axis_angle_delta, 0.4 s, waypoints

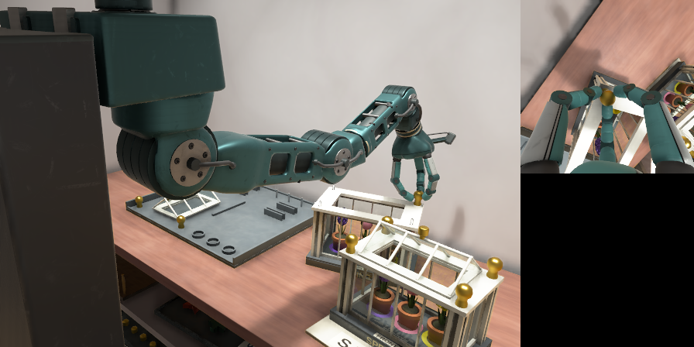R 724 -142 184, -3 -29 -96, -99 -12 7, 23, tips 0 -19 152, 17 10 152, -18 10 152. Base. Camera -274 -434 573, 74 58 -34, 62 -78 2

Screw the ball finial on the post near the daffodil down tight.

position: -0.2 0.0 -0.1; rotation: 0.00 0.01 1.00 39.3; gripper: 2.4; thumb: 0.0 -0.1 -0.1; index: 0.0 0.1 -0.1; middle: 0.0 0.0 0.0
base: 0.0 0.0 0.0
